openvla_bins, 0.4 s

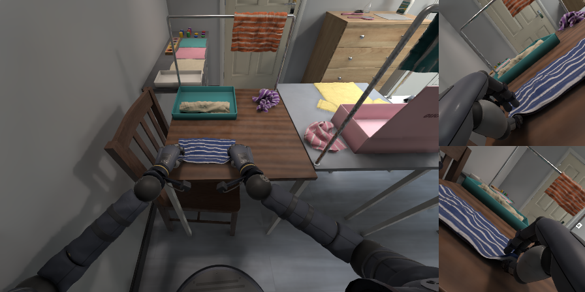R 49 45 689, -14 13 98, -20 -97 10, 7, tips 15 36 124, 21 58 126, 4 58 125, -13 58 121, -28 59 109. L -156 45 689, 10 13 99, -14 98 -11, 12, tips 15 -33 124, 21 -61 125, 4 -61 125, -12 -58 121, -28 -61 109. Base. Head -4 48. Camera 1346, 0 -67 -74

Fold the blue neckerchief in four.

129 133 122 128 128 128 63 128 126 128 128 127 128 128 128 128 128 131 128 128 132 128 127 133 122 128 128 128 66 128 128 127 129 127 128 128 127 128 128 124 128 128 125 128 128 128 128 128 128
